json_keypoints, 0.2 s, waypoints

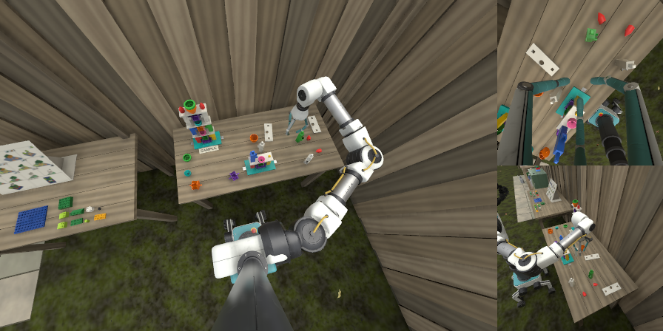R 581 -391 247, 0 1 -100, -100 -7 0, 49, tips 0 -31 200, 27 16 200, -26 15 200. Base. Camera 112 -22 1083, 35 -8 -93, -23 -97 0
{"arm": {"points": [580.6, -392.0, 366.5, 614.9, -388.4, 246.5, 546.4, -393.2, 246.5], "thumb": [0.0, -31.0, 199.8], "index": [26.9, 15.6, 199.8], "middle": [-26.1, 15.0, 199.8]}, "base": [0.0, 0.0, 0.000]}

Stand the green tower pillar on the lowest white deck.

{"arm": {"points": [598.0, -445.6, 334.9, 628.7, -430.1, 214.9, 567.2, -460.8, 214.9], "thumb": [0.0, -30.5, 199.7], "index": [26.7, 15.2, 199.8], "middle": [-26.1, 14.9, 199.8]}, "base": [0.1, 0.1, 0.000]}
